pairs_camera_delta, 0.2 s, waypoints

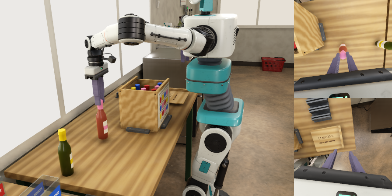R 254 -256 1811, 3 94 33, 59 -28 76, 50. L -211 14 1210, 3 94 34, -31 33 -89, 26. Base. Camera 614, -3 -94 -34

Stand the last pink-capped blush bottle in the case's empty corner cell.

R: position x=+0 y=+0 z=+0 | L: position x=+2 y=-48 z=-8 rotation rx=+0.1 ry=+0.0 rz=+0.2 grip=-26 | base forward=+0 left=+0 turn_left=+0.0
